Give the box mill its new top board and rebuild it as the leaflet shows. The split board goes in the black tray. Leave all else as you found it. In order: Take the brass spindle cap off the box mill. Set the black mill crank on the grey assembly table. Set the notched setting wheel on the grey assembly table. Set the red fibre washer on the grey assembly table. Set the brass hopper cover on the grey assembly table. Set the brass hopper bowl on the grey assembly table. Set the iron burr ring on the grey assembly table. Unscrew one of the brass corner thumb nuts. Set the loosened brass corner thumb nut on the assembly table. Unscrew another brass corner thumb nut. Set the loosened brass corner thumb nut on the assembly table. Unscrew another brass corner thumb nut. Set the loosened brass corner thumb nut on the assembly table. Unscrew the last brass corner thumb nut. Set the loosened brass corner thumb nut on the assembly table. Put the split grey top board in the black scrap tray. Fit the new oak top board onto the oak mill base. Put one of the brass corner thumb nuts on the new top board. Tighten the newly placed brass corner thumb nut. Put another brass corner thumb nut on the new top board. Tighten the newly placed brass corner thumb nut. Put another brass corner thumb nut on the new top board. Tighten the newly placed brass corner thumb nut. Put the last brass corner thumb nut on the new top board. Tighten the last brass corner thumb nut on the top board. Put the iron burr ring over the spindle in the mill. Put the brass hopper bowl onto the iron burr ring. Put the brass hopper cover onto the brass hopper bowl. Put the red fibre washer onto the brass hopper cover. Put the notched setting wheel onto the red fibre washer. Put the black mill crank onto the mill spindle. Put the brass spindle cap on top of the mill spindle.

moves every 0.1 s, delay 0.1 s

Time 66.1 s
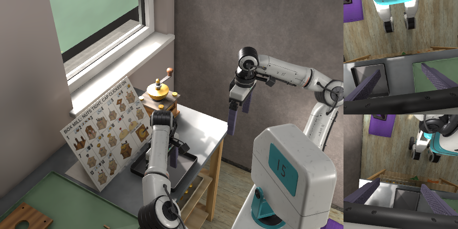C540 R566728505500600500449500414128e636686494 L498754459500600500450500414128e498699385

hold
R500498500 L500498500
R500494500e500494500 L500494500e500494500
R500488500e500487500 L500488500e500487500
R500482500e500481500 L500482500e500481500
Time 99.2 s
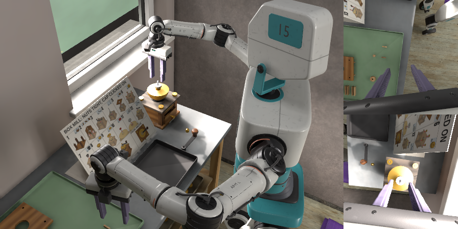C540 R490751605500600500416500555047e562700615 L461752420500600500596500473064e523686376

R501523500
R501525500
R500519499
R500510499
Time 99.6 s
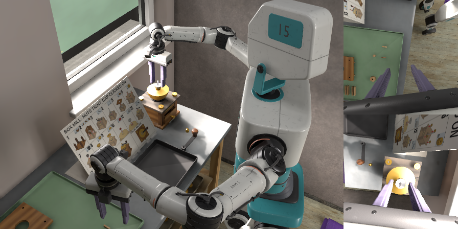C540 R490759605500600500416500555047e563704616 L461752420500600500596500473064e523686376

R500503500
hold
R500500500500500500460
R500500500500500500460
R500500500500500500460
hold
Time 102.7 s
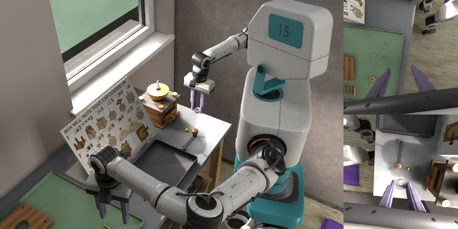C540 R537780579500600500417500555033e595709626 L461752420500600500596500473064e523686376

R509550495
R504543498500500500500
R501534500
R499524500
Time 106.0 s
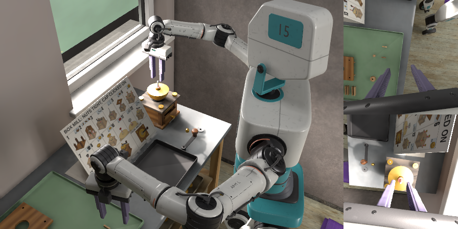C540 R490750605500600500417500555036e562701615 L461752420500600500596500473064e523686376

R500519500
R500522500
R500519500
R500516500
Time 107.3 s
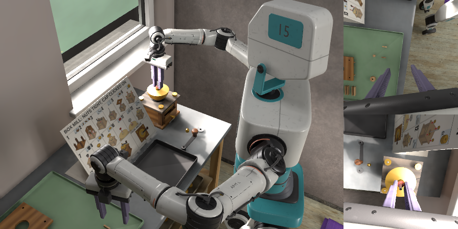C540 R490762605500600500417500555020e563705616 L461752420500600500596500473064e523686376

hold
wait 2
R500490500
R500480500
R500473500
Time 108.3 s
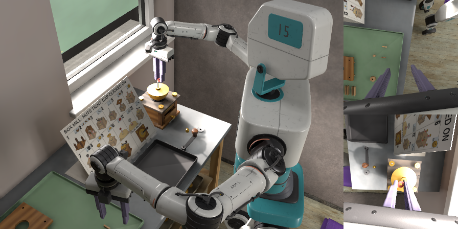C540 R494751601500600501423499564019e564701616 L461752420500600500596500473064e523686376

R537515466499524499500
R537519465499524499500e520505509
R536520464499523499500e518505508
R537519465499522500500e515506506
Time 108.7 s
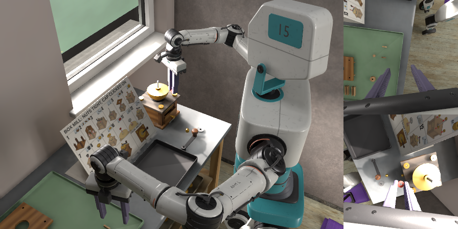C540 R509757587499600501451499587019e573704621 L461752420500600500596500473064e523686376

R537520465499523499500e512505504
R537521465499523499500
R536521465499523499500
R534526467499524500500
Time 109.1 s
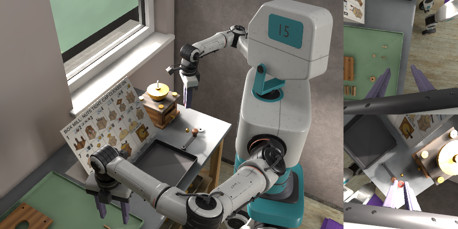C540 R525765571499600501482499598019e579706623 L461752420500600500596500473064e523686376

R531532471499526500500
R525538476499527499500
R519544481499527499500
R513549487500526500500
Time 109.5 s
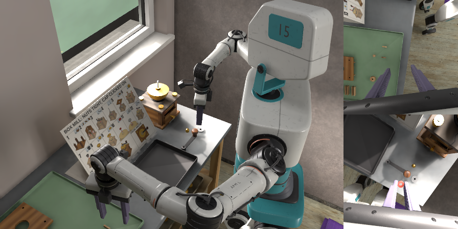C540 R537780560500600500521500598019e578711623 L461752420500600500596500473064e523686376

R507550493500524501500
R503544497500519501500
R501534500500514500500e500511498
R500524501500508500500e500507498
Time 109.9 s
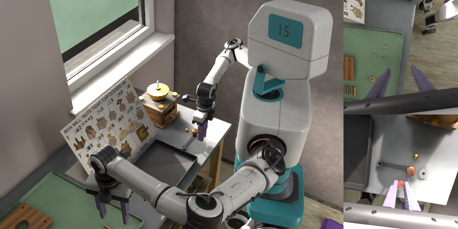C540 R540800557500600500551499586019e577722621 L461752420500600500596500473064e523686376

R499516501500503500517
R500508500
hold
hold
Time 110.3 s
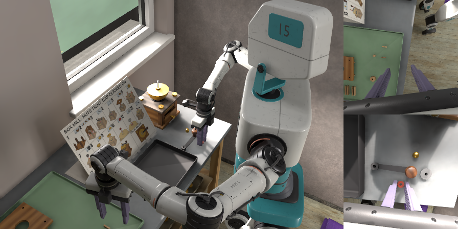C540 R540806557501600500555499583034e577724620 L461752420500600500596500473064e523686376

hold
hold
R500483500500493500500
R500464499500487500500
R499452500500483500500
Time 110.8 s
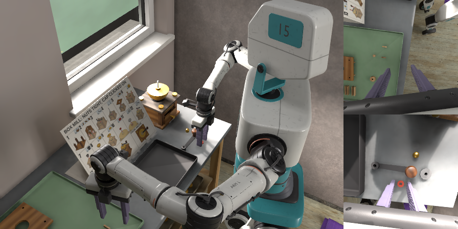C540 R540803557501600500552499586036e577723620 L461752420500600500596500473064e523686376

R499448501500480500500
R498446502500478500500
R496447504500477500503e499474502
R489450510500476499500e500475502
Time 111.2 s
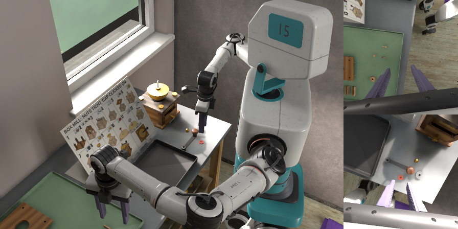C540 R540781557499600500525500597036e577714622 L461752420500600500596500473064e523686376

R482454518500475499500
R474462525500475499500
R468471530500476500500
R464479534500477500500
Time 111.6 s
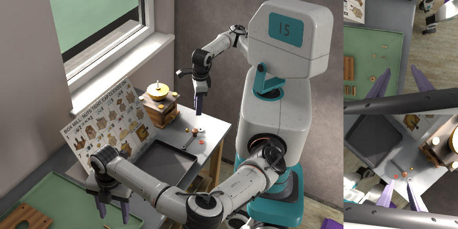C540 R532762564500600500489500599039e578705623 L461752420500600500596500473064e523685376

R462485536500478500500
R461489536501479500500
R460490537501479501500
R460490537501479501500
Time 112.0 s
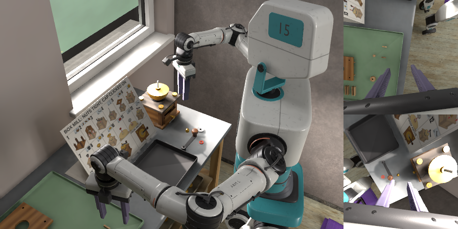C540 R519755578500600499461501592039e576704622 L461752420500600500596500473064e523685376

R461490537501479501500
R461492537501478501500
R462494536501478501500
R469500529501481501500
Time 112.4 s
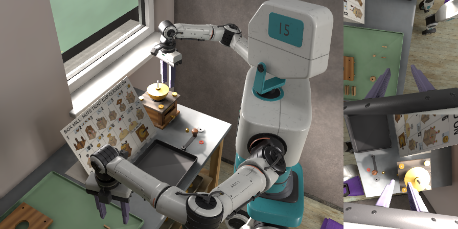C540 R500750596500600499431501572039e568702619 L461752420500600500596500473064e523685376

R478505521501485501500
R488505511502491501500
R496503504
hold
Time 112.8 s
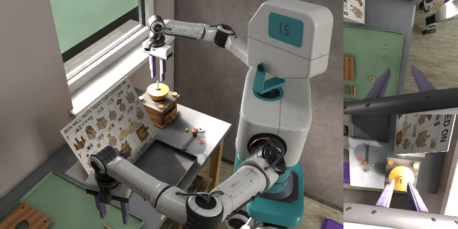C540 R490750605500600499417501555039e562702615 L461752420500600500596500473064e523685376

hold
hold
R499510500
R500520500
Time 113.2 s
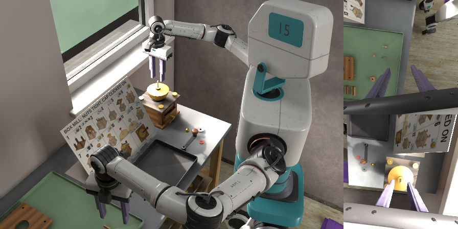C540 R490751605500600500416500555039e562702615 L461752420500600500596500473064e523685376

R500524500
R500521500
R500517499
R500513499
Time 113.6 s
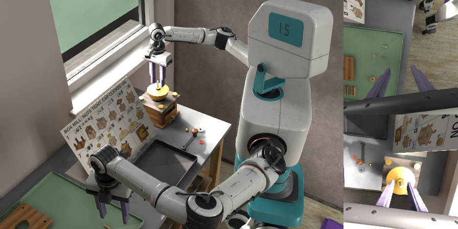C540 R490759605500600500416500555039e563705616 L461752420500600500596500473064e523685376

R500510500
R500508501
R500505500
R500502500
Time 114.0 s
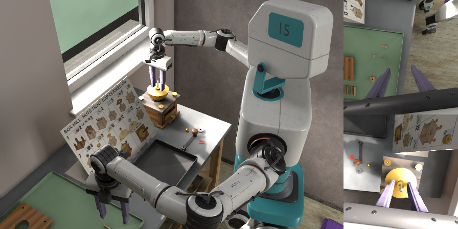C540 R490764605500600500416500555039e563707616 L461752420500600500596500473064e523685376

hold
R500500500500500500461
hold
hold
hold
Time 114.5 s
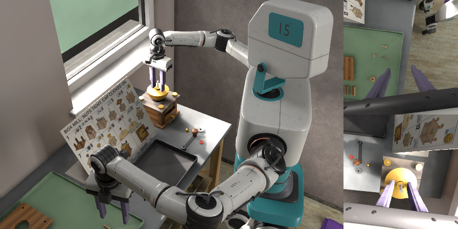C540 R490765605500600500416500555036e564707616 L461752420500600500596500473064e523685376

hold
hold
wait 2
R500487500e499491500 Le500500501
R500473500
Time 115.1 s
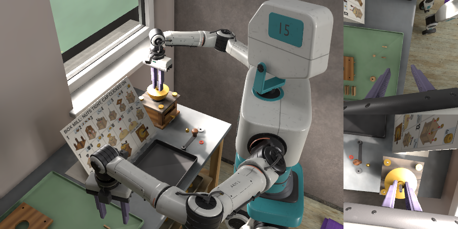C540 R490765605500600500416500555023e563707616 L461752420500600500596500473064e523685376

R500463500
R501462497499501500500
R506467486500507500500
R513476472500513500500e503488501
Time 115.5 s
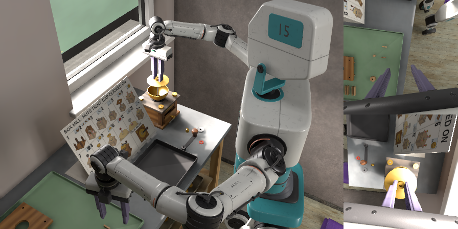C540 R490749604500600500418500557023e562701615 L461752420500600500596500473064e523685376

R518491461500515500500e507490503
R521506456500514499500e506497503
R522516454499514499500e503503502
R522520455499513499500
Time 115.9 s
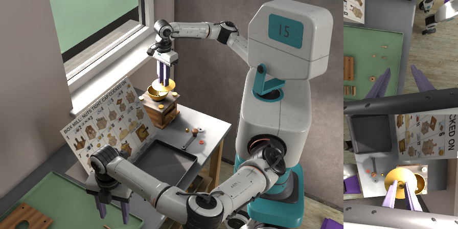C540 R498747587500600501431499573023e565698616 L461752420500600500596500473064e523685377

R520527458499513500500
R517534463499514500500
R514542471499515499500
R510547479499515500500
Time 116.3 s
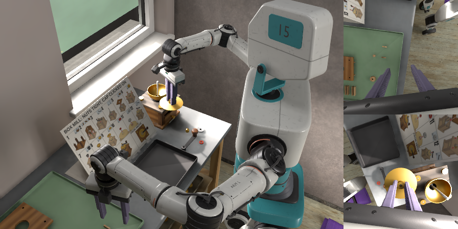C540 R506760570500600501448499585023e564702616 L461752420500600500596500473064e523685377

R506551487499514500500
R503552494499513500500
R501553498500512500500
R499551500500512501500
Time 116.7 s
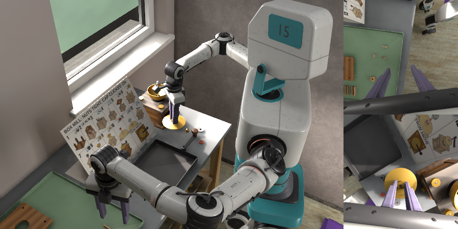C540 R508783565500600500467500594023e563711616 L461752420500600500596500473064e523685377

R499544500500510501500
R500534500500507500500
R500523500500504500500
R500516500500502500517
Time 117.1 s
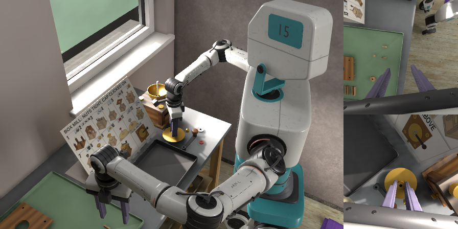C540 R508800565500600500479500598023e563719615 L461752420500600500596500473064e523685377

R501508500
hold
hold
hold
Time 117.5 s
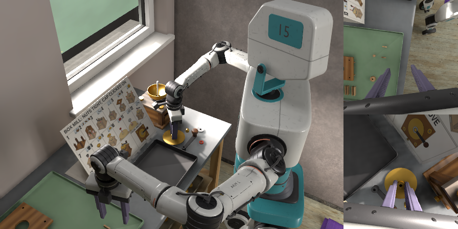C540 R508803565501600500480500598029e563721614 L461752420500600500596500473064e523685377

hold
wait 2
R501484497500496501500
R503467493500492501500
R505455490500490500500
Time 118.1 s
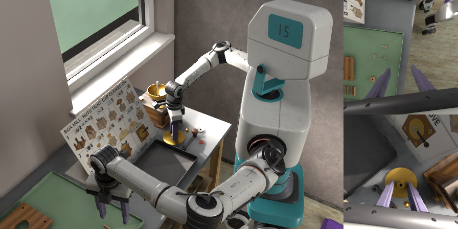C540 R509801564500600500478500598040e563720614 L461752420500600500596500473064e523685377

R505451489500490499500
R505449490500489499500
R504449492500488500540
R500449500500487500540
